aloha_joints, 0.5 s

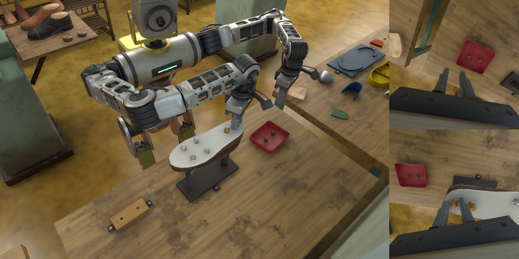R joints 106 -3 -84 78 104 -98 -123, 388 93 221, 0 0 -100, 44 -90 0, 26. L joints 124 85 -112 120 -82 98 55, 336 370 156, 0 0 -100, 34 -94 0, 26. Torso joints 408. Base. Camera 820 -358 862, -56 37 -74, 55 83 1
[2.161, 1.484, -1.961, 2.096, -1.432, 1.715, 0.959, 0.24, 1.845, -0.054, -1.463, 1.362, 1.822, -1.714, -2.145, 0.23, 0.408, 0.000, 0.000, 0.000]

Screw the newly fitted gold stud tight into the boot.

[2.161, 1.484, -1.961, 2.096, -1.432, 1.715, 0.959, 0.24, 1.847, -0.054, -1.466, 1.362, 1.824, -1.711, -2.067, 0.00, 0.408, 0.000, 0.000, 0.000]
